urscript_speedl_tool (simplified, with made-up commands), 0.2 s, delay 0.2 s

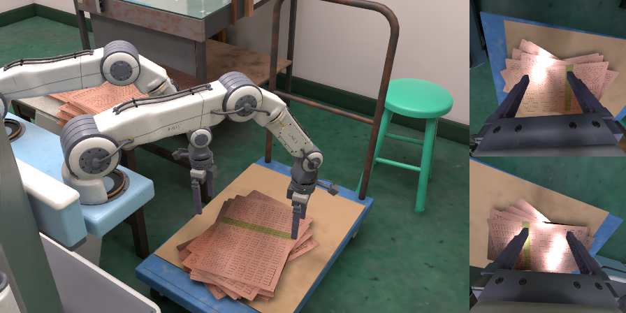R 183 954 1023, -2 100 1, -36 0 -93, 80. L -93 954 1129, 4 100 -2, 36 0 93, 80. Camera 1284, 0 57 82, 100 0 0

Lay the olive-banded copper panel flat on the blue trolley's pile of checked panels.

halt
